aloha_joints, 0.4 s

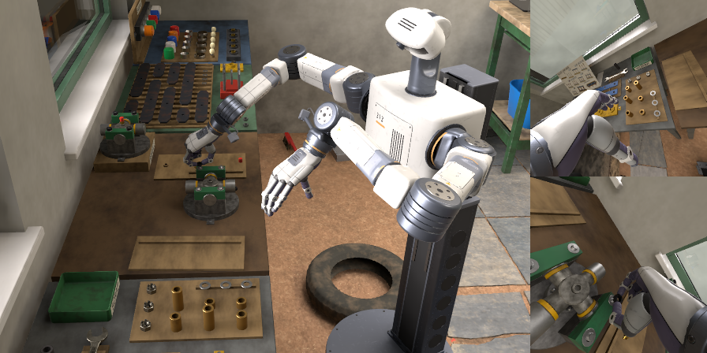R joints 72 86 -85 113 48 -57 46, 501 -476 111, -2 -20 -98, 99 -15 1, 5, tips 18 32 106, 19 60 109, 7 45 63, -10 43 56, -22 42 51. L joints 101 35 -80 123 70 -97 85, 476 73 300, 0 0 -100, -100 0 0, 96, tips 15 12 123, 21 -106 124, 4 -106 125, -13 -107 122, -28 -104 102. Torso joints 682. Base. Camera 1047 1093 1085, -38 -76 -52, -90 44 1
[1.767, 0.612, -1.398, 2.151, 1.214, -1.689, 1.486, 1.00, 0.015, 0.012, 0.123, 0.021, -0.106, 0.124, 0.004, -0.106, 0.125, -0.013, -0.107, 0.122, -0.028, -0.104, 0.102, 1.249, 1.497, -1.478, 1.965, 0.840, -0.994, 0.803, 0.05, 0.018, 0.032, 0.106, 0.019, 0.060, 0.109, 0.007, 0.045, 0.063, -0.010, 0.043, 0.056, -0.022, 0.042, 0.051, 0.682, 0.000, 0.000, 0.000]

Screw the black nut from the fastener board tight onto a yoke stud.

[1.767, 0.612, -1.398, 2.151, 1.214, -1.689, 1.486, 1.00, 0.015, 0.012, 0.123, 0.021, -0.106, 0.124, 0.004, -0.106, 0.125, -0.013, -0.107, 0.122, -0.028, -0.104, 0.102, 1.240, 1.495, -1.483, 1.967, 0.824, -0.985, 0.818, 0.00, 0.018, 0.039, 0.104, 0.019, 0.051, 0.105, 0.007, 0.045, 0.063, -0.010, 0.042, 0.056, -0.022, 0.042, 0.050, 0.682, 0.000, 0.000, 0.000]
